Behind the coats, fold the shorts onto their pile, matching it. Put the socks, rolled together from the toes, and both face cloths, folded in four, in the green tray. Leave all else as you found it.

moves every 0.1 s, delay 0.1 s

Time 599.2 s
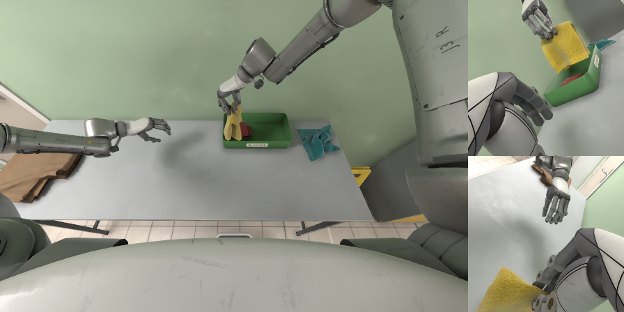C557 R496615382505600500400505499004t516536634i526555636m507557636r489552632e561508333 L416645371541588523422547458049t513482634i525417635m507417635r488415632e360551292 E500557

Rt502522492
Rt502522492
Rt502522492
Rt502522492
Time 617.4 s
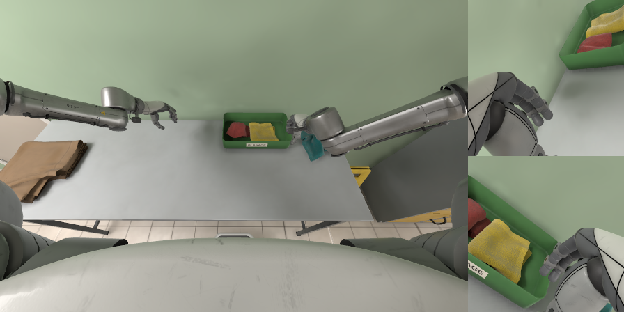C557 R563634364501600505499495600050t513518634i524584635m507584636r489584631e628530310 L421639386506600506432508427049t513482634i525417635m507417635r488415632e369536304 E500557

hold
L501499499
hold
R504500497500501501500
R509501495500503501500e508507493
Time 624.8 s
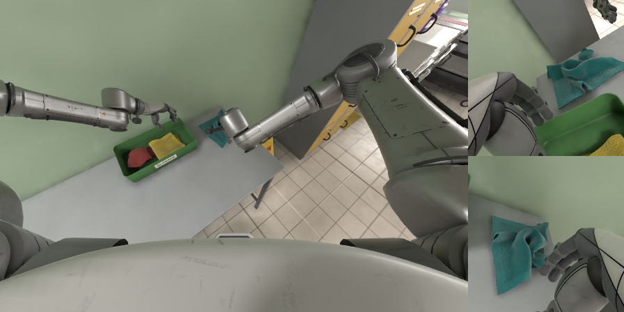C557 R494642370500600503491497600050t513518634i524584635m507584636r489584631e576551339 L421640386506600506432508427049t513482634i525417635m507417635r488415632e370536304 E500557

R496499498500499500500e494498501 B500499495
R497499499
B500500498
hold
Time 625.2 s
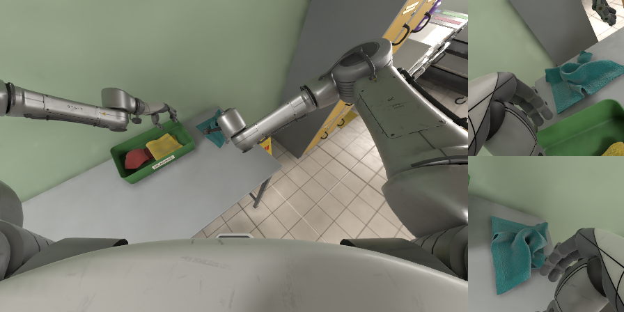C557 R491642370499600504490496599050t513518634i524584635m507584636r489584631e573550339 L421640386506600506432508427049t513482634i525417635m507417635r488415632e370536304 E500557

hold
hold
R501499500500499500500t501504500i500497500m500496500r500496500 L506499503t500497500i500503500m500503500r500503500
R500499500500498500500t500505499i500499500m500498499 L511499507500501500500t500495500m500502500
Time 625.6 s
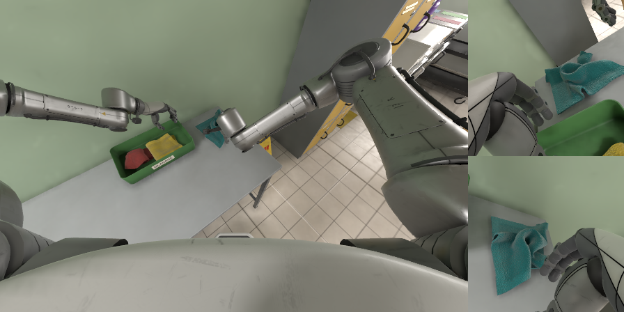C557 R491642371499600504489496599048t513519634i524583635m507583636r489583632e574550339 L422640386506600506432508427048t513481634i525417635m507417635r488416632e370536305 E500557

R498500502500497500500t501511498i500495499m500497499 L517499513500502501500t500499500i500501500r500501500
R497501503500496500500t500501500i501498500 L520500518t500498500i500501500m500501500r500501500
R496502504500495500500t500502500i500498500 L526501523499502501500t500501500
R495503505500494500500t499496501i500500501m500499501 L530502526499503501500
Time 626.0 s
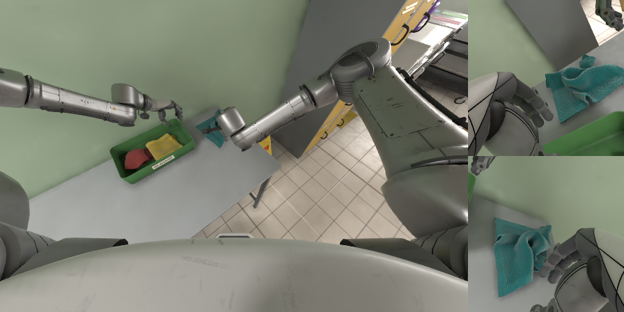C557 R489643372500600503484497599039t514524634i525580635m507580635r489580632e573550339 L429640394505600505431507428043t514479634i525420635m507419635r488418632e379535314 E500557

R493506507501492500500 L533503529499504502500
R492508509501491501500 L532506529499503502500
R490510510500490501500 L532508529499504502500
R488513512500489500500 L530511527500504501500
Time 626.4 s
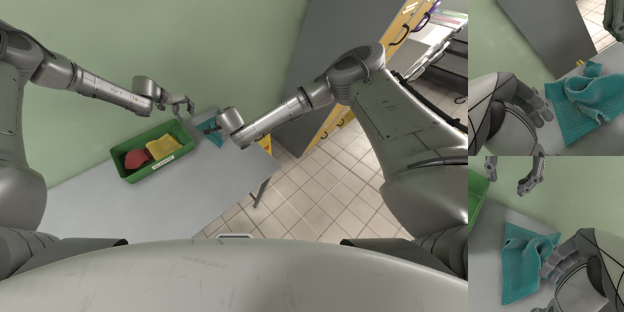C557 R486646375499600504473496596041t514522634i525580636m507579636r489580632e572552339 L440643405504600503427505432044t514480634i525420635m507420635r488418632e394534324 E500557

R485518514500486500500e485511501 L527517524500504501500e543529522
R484522516500485500500 L522526520500503501500e534542516
R484525516500487500500 L517533514500503501500e526550509
R487528514500490500500 L512538509500502501500e520554503
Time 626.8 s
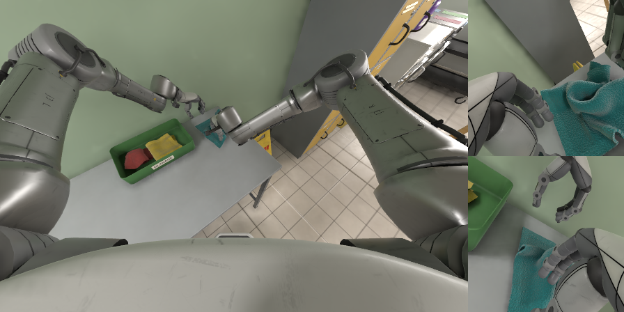C557 R479656382500600502453498588041t514522634i525579636m507579636r489580632e564558339 L451653415502600501423503436044t514480634i525420635m507420635r488418632e414548334 E500557

R492528508500494501500 L507536504e513553499
R497526502500497501500 L504530500e509546497
R501520500 L501521499501500500500
R501515499 L501515498
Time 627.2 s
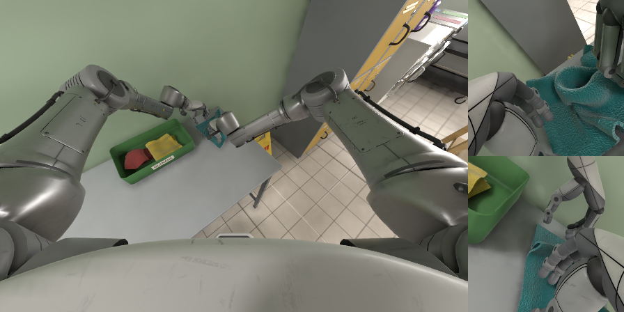C557 R476666384499600502448498585041t514522634i525579636m507579636r489580632e561565337 L453665417502600501422502437044t514480634i525420635m507420635r488418632e417562333 E500557

R501508499 L501507498
hold
hold
hold
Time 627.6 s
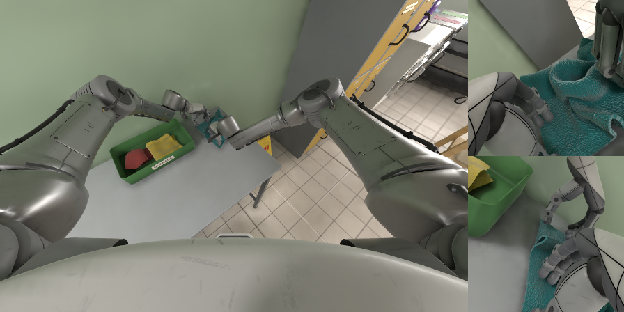C557 R476669385499600502448498585041t514522634i525579636m507579636r489580632e561570337 L453669417502600501422502437044t514480634i525420635m507420635r488418632e418567333 E500557

hold
hold
R502499499 L500498498
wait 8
R501500499 L500500497
R501502499
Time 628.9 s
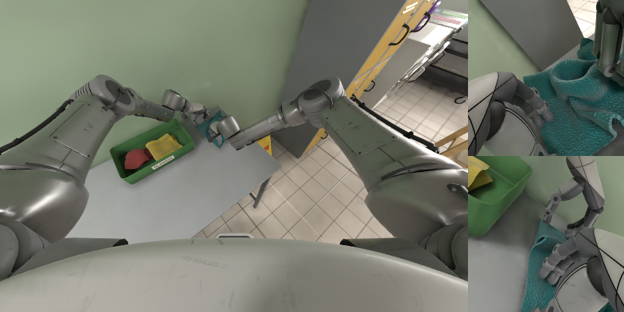C557 R477669385499600502448498585041t514522634i525579636m507579636r489580632e561570337 L453669417502600501422502437044t514480634i525420635m507420635r488418632e418567333 E500557

R501503499 L501500498
R501503499 L501500498
R501503498
R500503498 L500500497
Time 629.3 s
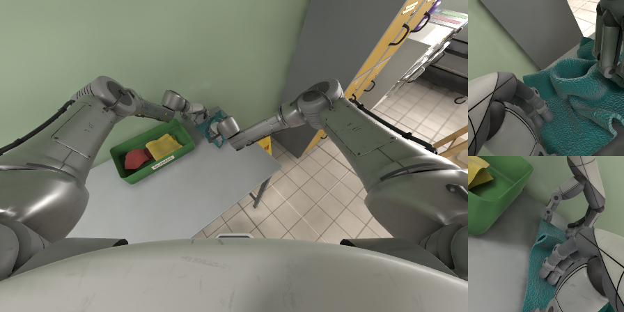C557 R477670385499600502448498585041t514522634i525579636m507579636r489580631e561571336 L453669417502600501422502437044t514480634i525420635m507420635r488418632e418568333 E500557

R500503499 L500501498
R501503499
L501501498
Rm500501500
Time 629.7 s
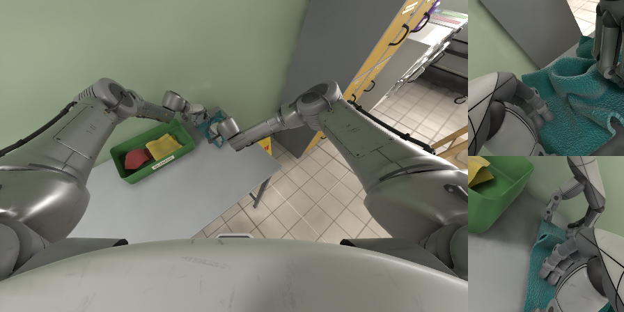C557 R476671385499600502448497585041t514522634i525579636m507579636r489580631e560572336 L453670417502600502422502437044t514480634i525420635m507420635r488418632e419569333 E500557

L500501498
Ri500501499m499501499
L501501498
hold
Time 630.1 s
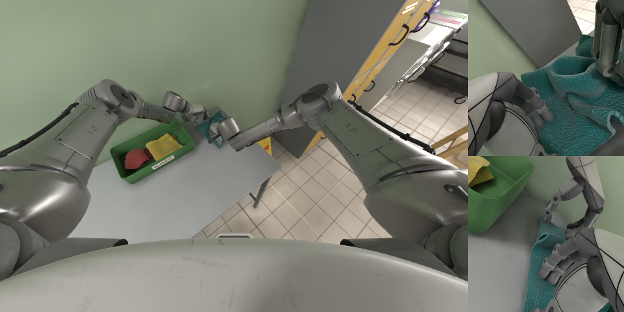C557 R476671385499600502448497585041t514522634i525579635m507579635r489580631e560572336 L453671417502600501422502437043t514480634i525420635m507420635r488418632e419570333 E500557

Lt500499500
Rm501500501 Li500499500
Ri500500501
Rr500501500 Lm500499500
Rt500502500i500499500m500498500r500498500 L500500498t500498500i500502500m500502500r500503500
Rt501505500i500496500m500495500r500495500 Lt501495500i500505500m500505500r500506500
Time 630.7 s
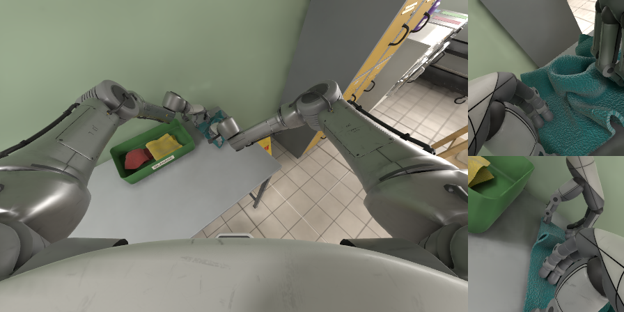C557 R476671385499600502448497585041t514522634i525580636m507579635r489580631e560572337 L453671418502600502422502437043t514479634i525420635m507420635r488419632e419570333 E500557

Ri500495500 L500501498
Rt501505500i500495500m500495500r500495500 Lt501496500i500505500m500505500r500506500
R501503499t501504500i500495500m500495500r500495500 Lt501496500i500505500m500505500r500506500
Rt501504500i500495500m500495500r500495500 Li500505500m500505500r500506500
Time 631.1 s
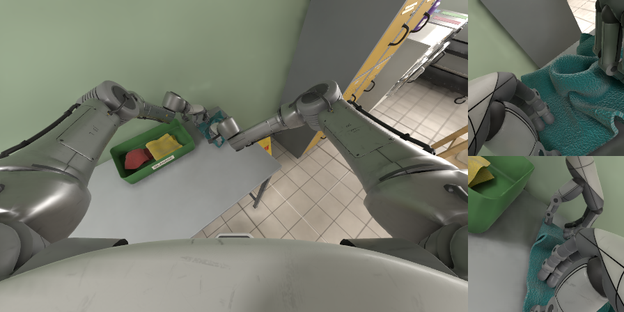C557 R476671385499600502448497585032t515526634i525575635m507574635r489575631e560572337 L453671418502600502422502437033t514475634i525425635m507426635r488426632e419570333 E500557

Rt501504500i500495500m500495500r500496500 L501501498t501496500i500505500m500505500r500506500
Rt501505500i500494500m500495500r500496500 Lt501496500i500505500m500505500r500506500
Rt501505500i500494500m500495500r500496500 L500502498t501496500i500505500m500505500r500506500
Rt501505500i500494500m500495500r500496500 Lt501496500i500505500m500505500r500506499
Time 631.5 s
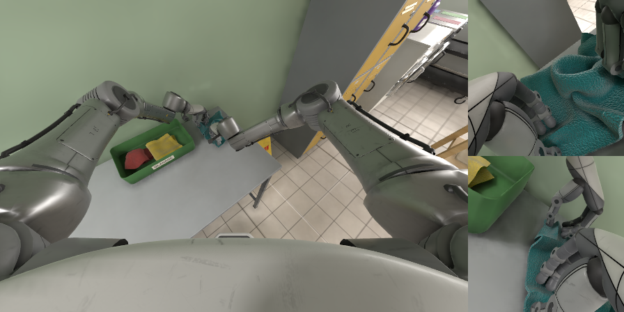C557 R476671385499600502448497585020t515531634i525567636m507566635r489569631e560572337 L453671418502600502422502437022t515470634i525432636m507433635r488435632e419571333 E500557

Rt501505500i500494500m500495500r500496500 Lt501496500i500506500m500505500r500506499
Rt501505500i500494500m500495500r500496500 L501501497t501496500i500506500m500505500r500506500
Rt501505500i500494500m500495500r500496501 Lt501495500i500506500m500505500
Rt501505500i500493499m500495500r500496501 L500501498t501495500i500506499m500505500r500505500
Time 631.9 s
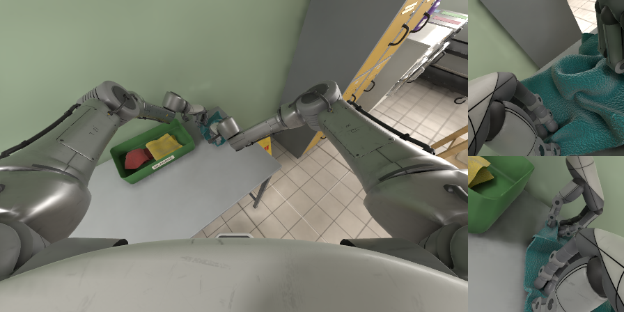C557 R476671386499600502448497585009t516535635i525560636m507560635r489564631e560572337 L453671418502600502422502437011t516466634i525439636m507439635r488442632e419570333 E500557

Rt501506500i500493499m500495500r500496500 Lt501495500i500506499m500505500r500506500
Rt501507500i500493499m500495500r500495500 L500501498t501495500i500506500m500505500
Rt501503499m500495500r500495500 Lt501494500m500505500
R502503499m500494500r500495500 Lt500498500i500506499m500506500
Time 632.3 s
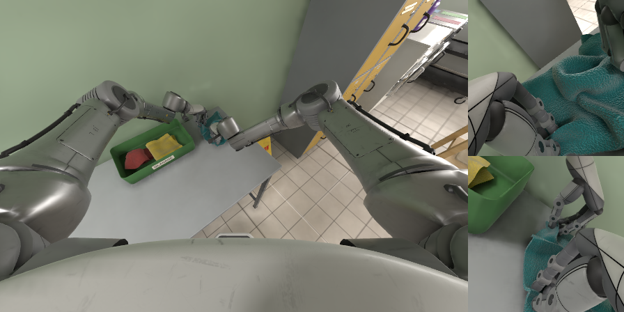C557 R476671386499600502448497585003t516537636i526555636m507556636r489558631e560572337 L453671418502600502422502437004t516465635i525445636m507443636r488448632e419570333 E500557

Rt502512497i498494498m499497498r500494500 Lt501491498m500503499
Rt503521494i497491497m499496497r500495500 Lt502482495i498509497m499506497
Rt503528491i496488495m499495496 Lt503474491i496512495m499507495
Rt503526491 Lt503474491m499508496
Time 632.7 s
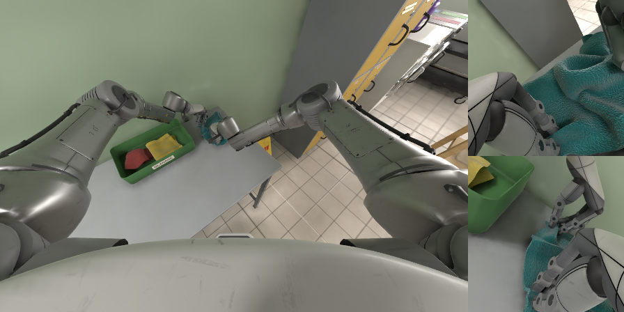C557 R476671385499600502448497585000t516538635i524555636m506555635r489552631e560572337 L453671418502600502422502437002t516463635i525447635m507444636r488448632e419570333 E500557

R501503499t503525491 Lt503474491i496512495
R501503499500501500500t503525491 Lt503475491i497513495
Rt503525491 Lt503475491
Rt503525491 Lt503475491
Rt503525491 Lt503475491m500509496
Rt503525491 Lt503475491
Rt503525491 Lt503474491
Rt503525491 Lt503474491
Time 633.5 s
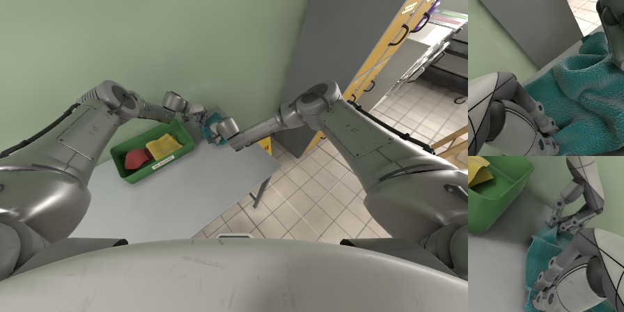C557 R476671385499600502449497586000t517539635i524555636m506555635r489551631e560572337 L453671418502600502422502437001t516463635i525448635m508444636r488448632e419570333 E500557

Rt503525491 Lt503474491
R501502499t503525491 Lt503474491
Rt503525491 Lt503474491
R501503499t503525491 Lt503474491
Rt503525491 Lt503474491
Rt503525491 Lt503474491
Rt503525491 Lt503474491i496512495
Rt503525491 Lt503474491
Rt503525491 Lt503474491
Rt503525491 Lt503474491
Rt503525491 Lt503474491
Rt503525491 Lt503474491
Rt503525491 Lt503474491
Rt503525491 Lt503474491
Rt503525491 Lt503474491
R501501499t503525491 L500501498t503474491
R502497498t503525491 L500497499t503474491
R502490497t503524491 L499491499t503474491
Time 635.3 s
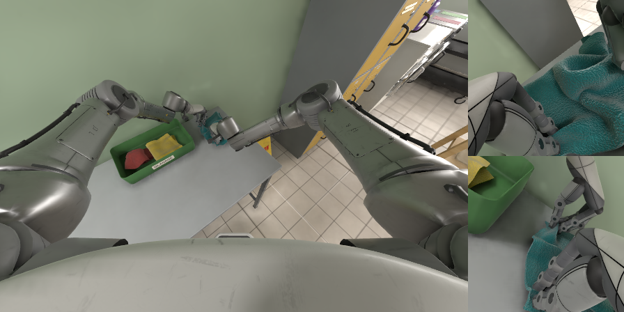C557 R476670385499600502449498586000t517539635i524556636m506555635r489551631e560571337 L453670418502600501422502437001t516463635i524447635m508444637r488448632e419569333 E500557

R503482496t503524491 L498482500t503475491e493493500
R503473495t503524491 L498473500t503475491e489488499
R504466494t503524491 L497466499t503475491e488482500
R505461495t503524491 L497462498t503475491e488476499
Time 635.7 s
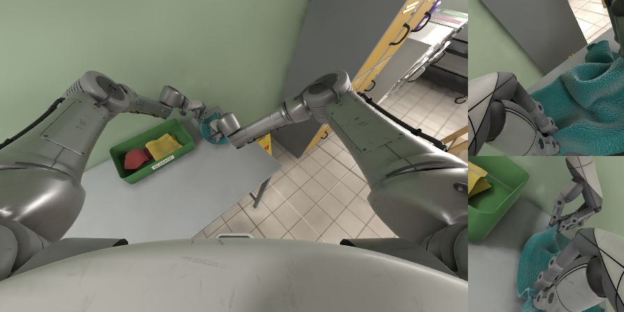C557 R477661383499600503449497586000t517539635i524556636m506555635r489551631e564563338 L452661418502600502422502437001t516463635i524447635m508444637r488448632e413562333 E500557

R506460497t503524491 L497461497t503475491
R506460498500499501500t503524491e508466503 L497461497500499499500t503475491
R508461500500497501500t503524491 L496461496500497499500t503475491
R510461501500496500500t503524491 L496462494500495499500t503475491
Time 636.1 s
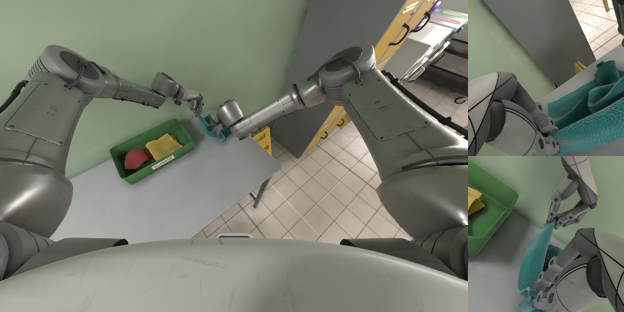C557 R480644383498600503447496585000t517539635i524556636m506555635r489551631e569549339 L451645417502600502424503436001t516463635i524447635m508444637r488448632e407548332 E500557

R511461501500495500500t503524491 L496462491501494499500t503475491
R512462501500494500500t503524491 L496462490501493499500t503475491
R513462502501493501500t503524491e513464495 L496462489501492499500t503475491
R514462502501492501500t503524491e511464494 L497463488501491499500t503475491
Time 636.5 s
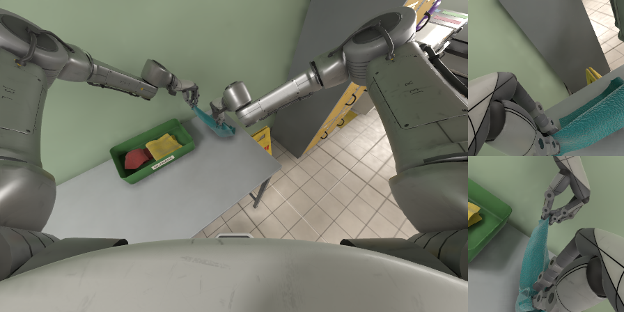C557 R483631384497600503442496581000t517539635i524556636m506555635r489551631e574539339 L449632415503600504429505429001t516463635i524447635m508444637r488448632e402537329 E500557

R514462502500492501500t503524491 L497463487501490498500t503475491
R513462502500491500500t503524491i498485494 L497462485502488498500t503475491
R512463503501490500500t503524491 L497463483502487499500t503475491
R512463504501490501500t503524491 L498464481502486499500t503475491
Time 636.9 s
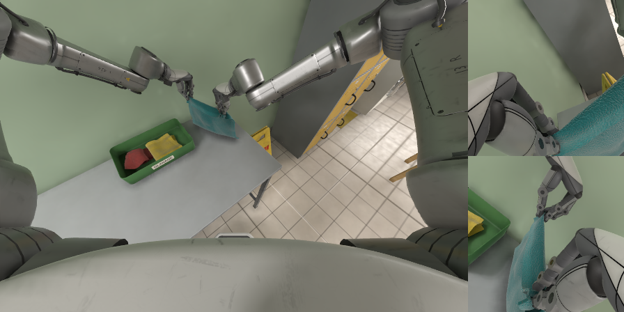C557 R489613385496600504431494572000t517540635i526555636m506555635r489551631e580520334 L447615409505600508443509418001t516463635i524447635m508444637r488448632e394518320 E500557

R512465504500490501500t503524491m500493497 L500466479502485499500t503475491
R511466505500490501500t503524491 L500467476503484499500t503475491
R509468506501490501500t503524491 L501468474503484499500t503475491e490477481
R509470506501491501500t503524491 L501471474503485499500t503475491e488484482
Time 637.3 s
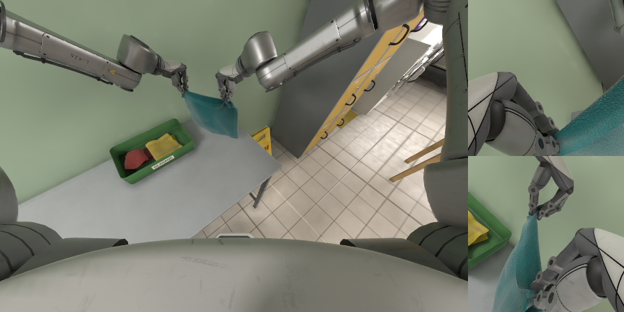C557 R493599388493600504421492561000t517540635i527555636m507555636r489551631e580505329 L447601400504599513463514408001t516463635i524447635m508444637r488448632e388506312 E500557

R508475505501492500500t503524491 L502476476502487499500t503475491e489491486
R506480505500494500500t503524491 L502481480502489499500t503475491e490495489
R504487503500495500500t503524491 L502486484501492499500t503475491e493498493
R504490502500497500500t503524491 L501490489501495500500t503475491e496500496
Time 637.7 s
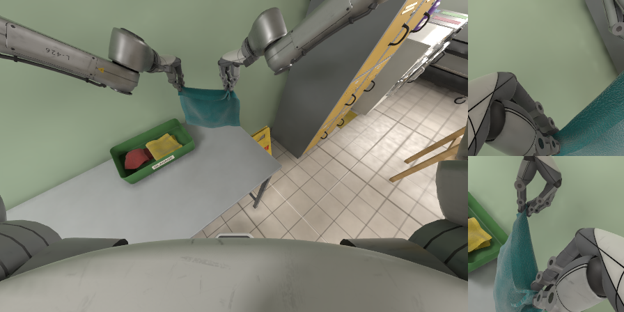C557 R495591391492600504416491553000t517540635i527555636m507555636r489551631e573493325 L447593392504598517479518404001t516463635i524447635m508444637r488448632e383504306 E500557

Rt503524491 L502495494t503475491e500501500
R502498499t503524491 L502498498500499500500t503475491
Rt503524491 Lt503475491
Rt503524491 Lt503475491
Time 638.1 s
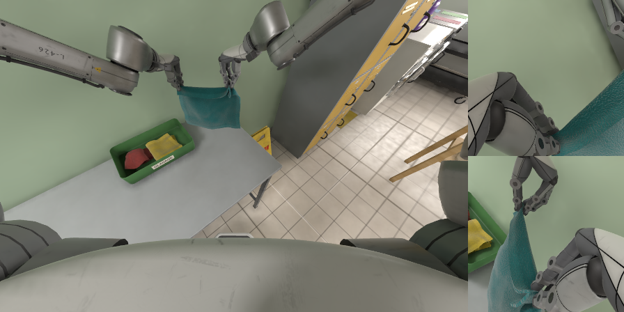C557 R496590391492600504415491552000t517540635i527555636m507555636r489551631e571492324 L447592391504598518481518403001t516463635i524447635m508444637r488448632e382504305 E500557

Rt503524491 Lt503475491
Rt503524491 Lt503475491
R501500498t503524491 Lt503475491
Rt503524491 L501500499t503475491
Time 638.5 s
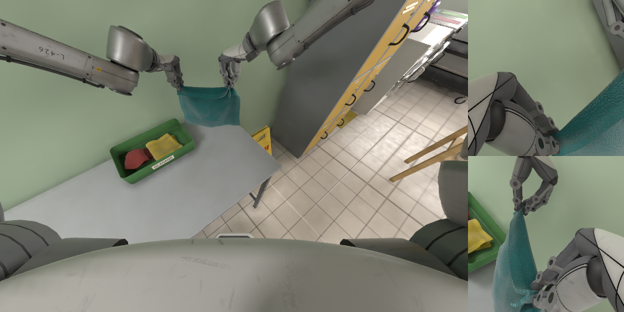C557 R496590391492600504415491552000t517540635i527555636m507555636r489551631e571492324 L447592391504598517481518403001t516463635i524447635m508444637r488448632e382504305 E500557

Rt503524491 Lt503475491
Rt503524491 Lt503475491
Rt503524491 Lt503475491
Rt503524491 Lt503475491
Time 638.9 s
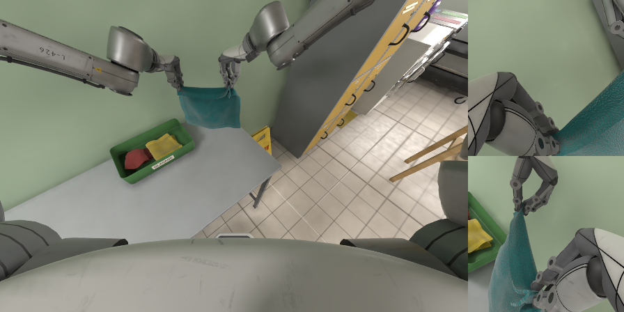C557 R496590391492600504415491552000t517540635i527555636m507555636r489551631e571492324 L447592391504598517481518403001t516463635i524447635m508444637r488448632e382504305 E500557

Rt503524491 Lt503475491
Rt503524491 Lt503475491
Rt503524491 Lt503475491
Rt503524491 Lt503475491
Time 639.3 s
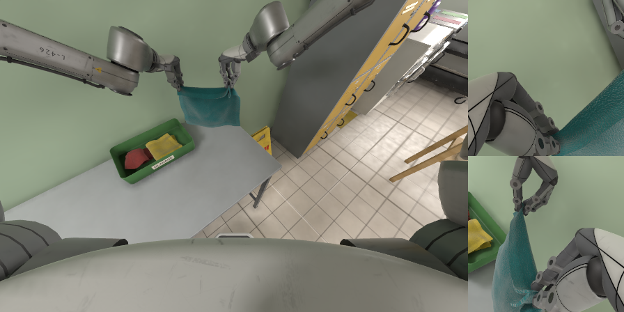C557 R496590391492600504415491552000t517540635i527555636m507555636r489551631e571492324 L447592391504598517481518403001t516463635i524447635m508444637r488448632e382504305 E500557

R501499498500499500500t503524491 Lt503475491
Rt503524491 Lt503475491
Rt503524491 Lt503475491
Rt503524491 Lt503475491
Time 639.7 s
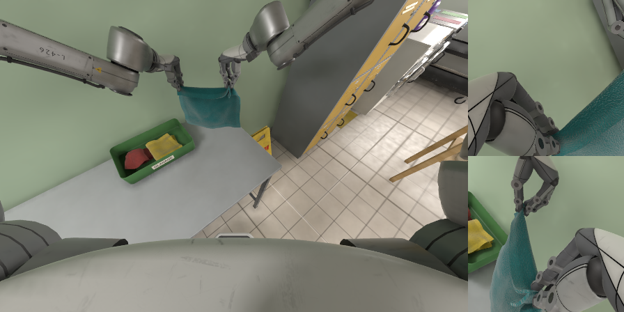C557 R496590391492600504415491551000t517540635i527555636m507555636r489551631e571491324 L447592391504598517481518403001t516463635i524447635m508444637r488448632e382504305 E500557

Rt503524491 Lt503475491
Rt503524491 Lt503475491
Rt503524491 Lt503475491
Rt503524491 Lt503475491
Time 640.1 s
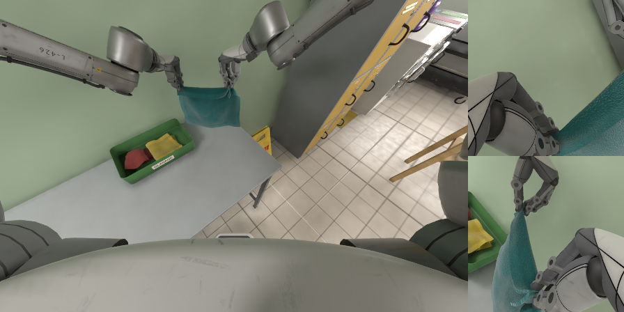C557 R496590391492600504415491551000t517540635i527555636m507555636r489551631e571491324 L447592391504598517481518403001t516463635i524447635m508444637r488448632e382504305 E500557

Rt503524491 Lt503475491
Rt503524491 Lt503475491
Rt503524491 Lt503475491
Rt503524491 Lt503475491
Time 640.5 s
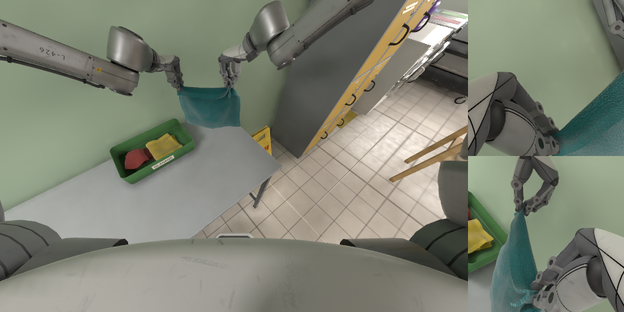C557 R496590391492600504415491551000t517540635i527555636m507555636r489551631e571491324 L447592391504598517481518403001t516463635i524447635m508444637r488448632e382504305 E500557

Rt503524491 Lt503475491
Rt503524491 Lt503475491
Rt503524491 Lt503475491
Rt503524491 Lt503475491
Rt503524491 Lt503475491
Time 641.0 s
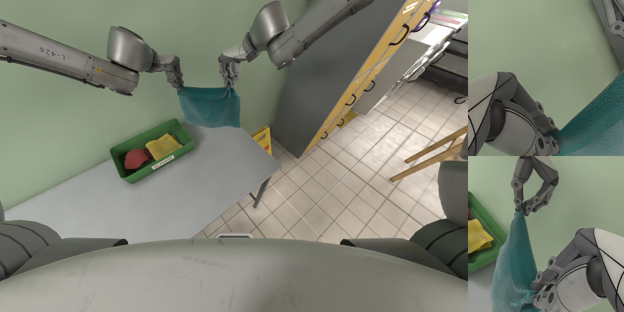C557 R496590391492600504415492551000t517540635i527555636m507555636r489551631e571491324 L447592391504598517481518403001t516463635i524447635m508444637r488448632e382504305 E500557

Rt503524491 Lt503475491
Rt503524491 Lt503475491
Rt503524491 Lt503475491
Rt503524491 Lt503475491
Rt503524491 Lt503475491
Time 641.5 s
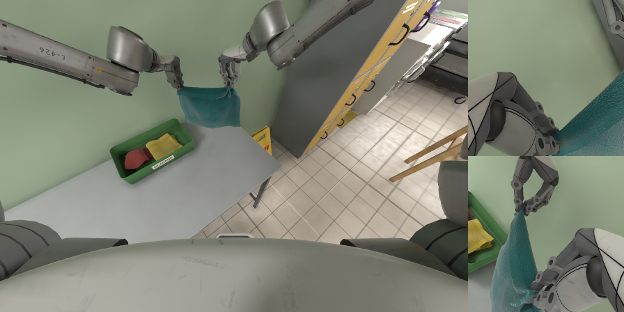C557 R496590391492600504415492551000t517540635i527555636m507555636r489551631e571491324 L447592391504598517481518403001t516463635i524447635m508444637r488448632e382504305 E500557

Rt503524491 Lt503475491
Rt503524491 Lt503475491
Rt503524491 Lt503475491
Rt503524491 Lt503475491
Rt503524491 Lt503475491 B499501502
Rt503524491 Lt503475491 B498506510
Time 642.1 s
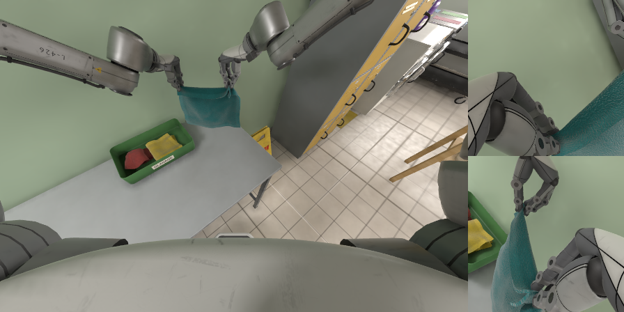C557 R496590391492600504415491551000t517540635i527555636m507555636r489551631e570491324 L447592391504598517481518403001t516463635i524447635m508444637r488448632e382504305 E500557

Rt503524491 L501498498t503475491 B495514523
Rt503524491 L498498498500500500500t503475491 B491522536
Rt503524491 Lt503475491 B488529548
Rt503524491 Lt503475491 B485534559
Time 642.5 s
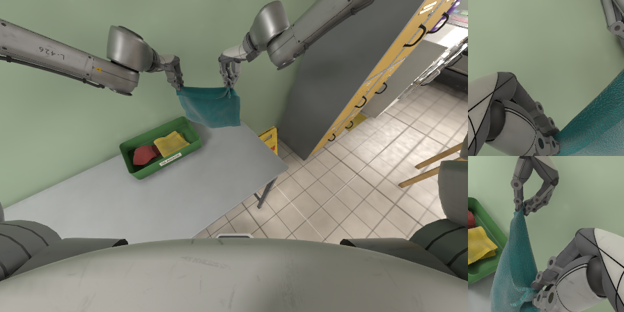C557 R495590391492600504415491551000t517540635i527555636m507555636r489551631e569491323 L447592391503598517481517403001t516463635i524447635m508444637r488448632e380503304 E500557

Rt503524491 L497499497t503475491 B483539568
Rt503524491 Lt503475491 B481543574
Rt503524491 Lt503475491 B480546578
Rt503524491 Lt503475491 B479546580
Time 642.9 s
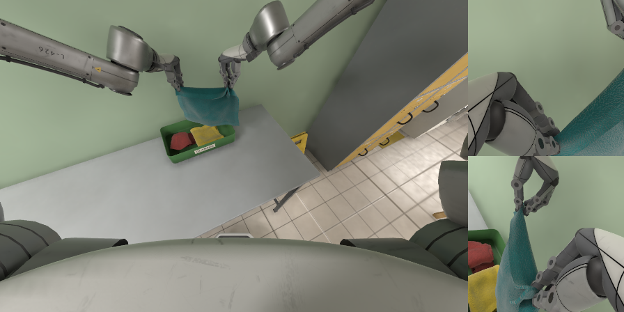C557 R496590390492600504415491551000t517540635i527555636m507555636r489551631e571491323 L447592391503598517481517403001t516463635i524447635m508444637r488448632e382503304 E500557

Rt503524491 Lt503475491 B479546580
Rt503524491 Lt503475491 B479544577
Rt503524491 Lt503475491 B481541571
R504499498t503524491 Lt503475491 B484537564
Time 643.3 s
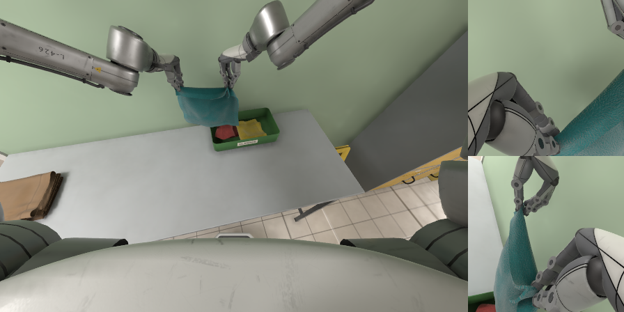C557 R496590391493600504415492551000t517541635i527555636m506554635r489551631e567491324 L448592391504598517481518403001t516463635i524447635m508445637r488448632e379503301 E500557

Rt503524491 Lt503475491 B487532555
Rt503524491 Lt503475491 B489526544
Rt503524491 Lt503475491 B492518531
Rt503523491m500497499 Lt503475491 B496510518
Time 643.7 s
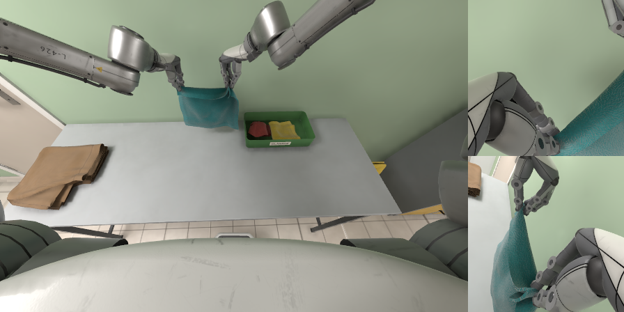C557 R497590391493600504415492551000t517542635i527555636m506550633r489551631e571491324 L448592391504598517481518403001t516463635i524447635m508445637r488448632e383503304 E500557

Rt503523491 Lt503475491
Rt503523491 Lt503475491
Rt503523491 Lt503475491
Rt503523491m499497499 Lt503475491
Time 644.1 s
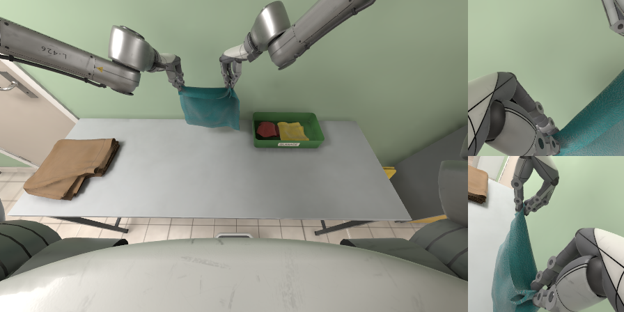C557 R496590391492600504415491551000t517542635i527555636m506550634r489551631e571491324 L448592391503598517481517403001t516463635i524447635m508445637r488448632e383504305 E500557

Rt503523491 Lt503475491
Rt503523491 Lt503475491
Rt503523491i494485494 Lt503475491
Rt503523491 Lt503475491
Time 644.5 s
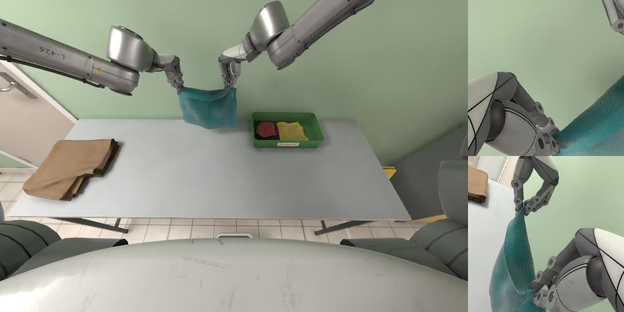C557 R496590391493600504415492551000t517542635i527556636m506549633r489551631e571491324 L447592391503598517481518403000t516463635i524447635m508445637r488448632e383504305 E500557

Rt503523491 Lt503475491
Rt503523491 Lt503475491
Rt503523491i497484493 Lt503475491
Rt503523491 Lt503475491
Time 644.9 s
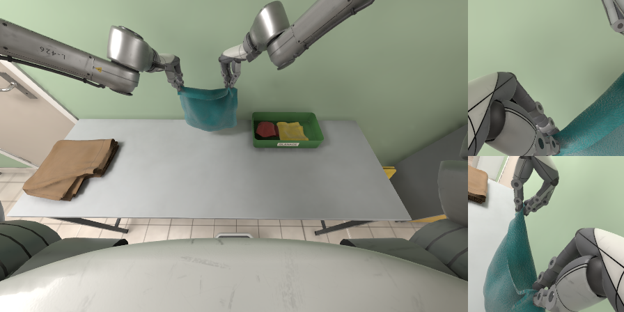C557 R496590391492600504415491551000t517542635i524556636m506549634r489551631e571491324 L447592391503598517481517403000t516463635i524447635m508445637r488448632e382504305 E500557

Rt503523491 Lt503475491
Rt502522491 Lt503475491
Rt502521491 Lt503475491
Rt502521491 Lt503475491
